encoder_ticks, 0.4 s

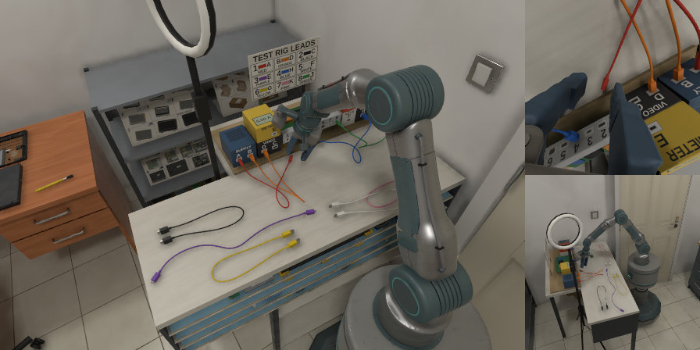R joints 5 27 102 18 33 25, 646 -14 64, 32 14 -94, 65 69 33, 40. Torso joints 90. Base. Camera -101 427 873, 63 -27 -73, -45 -89 -6
2108,2361,3213,2258,2426,2333,40,90,0,0,2048

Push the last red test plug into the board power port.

2127,2384,3236,2379,2379,2217,12,90,0,0,2048
